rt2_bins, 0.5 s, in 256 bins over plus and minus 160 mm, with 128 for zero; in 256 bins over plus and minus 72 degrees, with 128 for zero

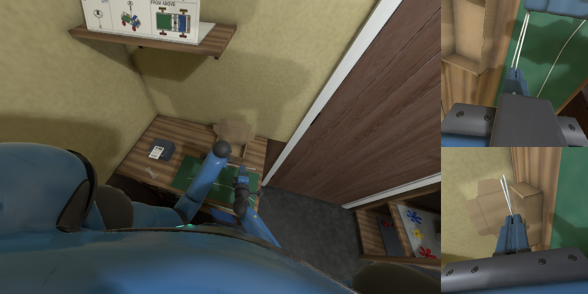R 464 -13 112, 95 10 -31, -30 -3 -95, 2. L 460 94 131, 26 3 -97, -96 -6 -26, 1. Base. Head 14 56. Camera 99 17 825, 54 14 -83, 24 -97 0

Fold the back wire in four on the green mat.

0 128 128 128 165 134 117 254 129 124 131 128 128 128 255 128 128 128 128 128
